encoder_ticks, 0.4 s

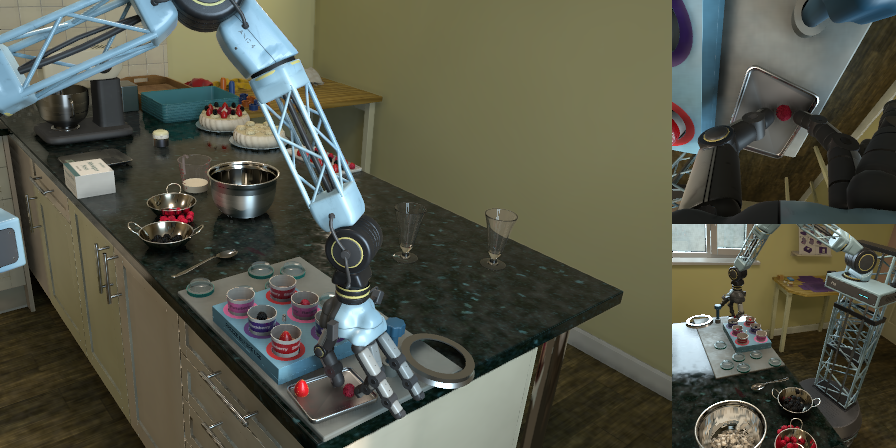R joints 27 60 -21 98 37 27 18, 558 -466 47, -1 -5 -100, 3 -100 4, 25, tips 0 -25 176, 30 125 157, 0 23 178, -30 122 160. Torso joints 763. Camera -228 -998 782, 73 55 -41, 61 -79 5
2350,2729,1808,3164,2464,2358,2248,25,0,-25,176,30,125,157,0,23,178,-30,122,160,763

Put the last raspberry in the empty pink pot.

2350,2729,1808,3164,2464,2358,2248,15,0,-21,176,30,125,157,0,18,178,-30,126,156,763
